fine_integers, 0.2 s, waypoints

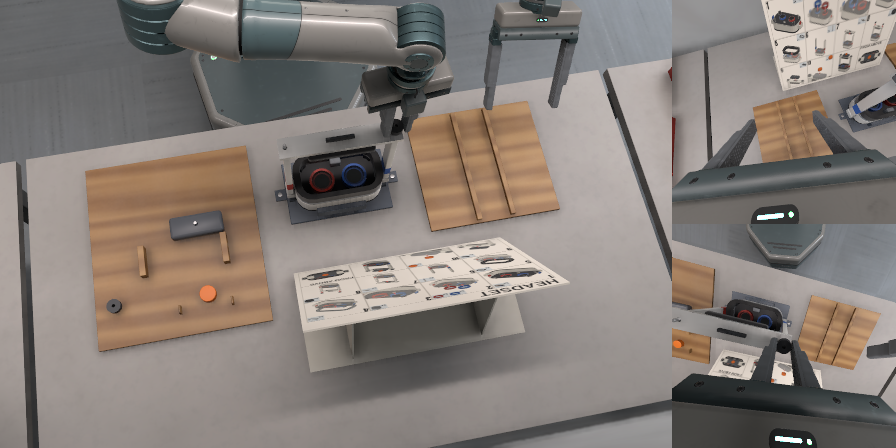R 645 26 238, 0 0 -100, 8 100 0, 26. L 666 257 222, 55 -18 -82, -30 -95 0, 105. Camera 1052 -258 1218, -27 12 -95, 35 94 2
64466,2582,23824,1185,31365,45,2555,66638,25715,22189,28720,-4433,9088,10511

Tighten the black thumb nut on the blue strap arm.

64432,2567,23826,11202,29318,8,1954,66627,25722,22183,28719,-4436,9088,10511
